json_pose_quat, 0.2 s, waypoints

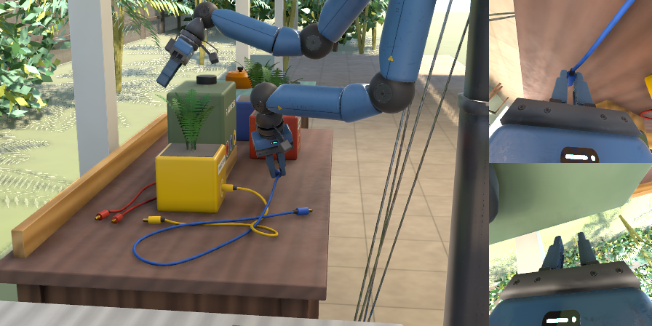R 716 -226 1081, 52 30 -80, -14 95 26, 30. L 381 -44 879, -11 -39 -92, 95 22 -21, 16. Base. Camera 283 1666 1361, 10 -96 -26, -99 -11 -1
{"right": {"position": [0.716, -0.226, 1.081], "rotation": [0.281, -0.031, 0.948, 0.147], "gripper": 0.030}, "left": {"position": [0.381, -0.044, 0.879], "rotation": [0.077, 0.593, 0.778, -0.191], "gripper": 0.016}, "base": [0.000, 0.000, 0.000]}

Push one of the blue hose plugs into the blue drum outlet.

{"right": {"position": [0.715, -0.226, 1.081]}, "left": {"position": [0.396, -0.083, 0.889], "rotation": [0.095, 0.460, 0.861, -0.196], "gripper": 0.000}, "base": [-0.001, 0.000, 0.000]}
